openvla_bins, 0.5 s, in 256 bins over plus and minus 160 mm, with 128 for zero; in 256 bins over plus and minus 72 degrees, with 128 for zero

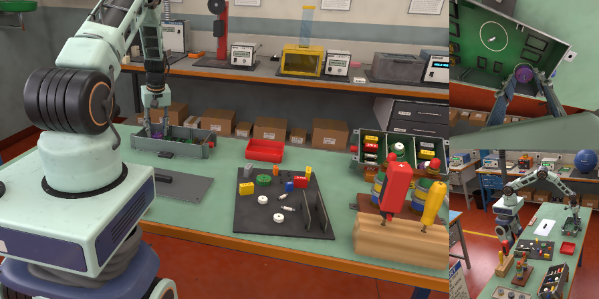R -259 -72 1267, -11 78 62, -93 14 -34, 45. Base. Camera 555, 3 -89 -45

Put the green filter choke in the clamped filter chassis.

128 128 128 128 128 128 111 128 128 128
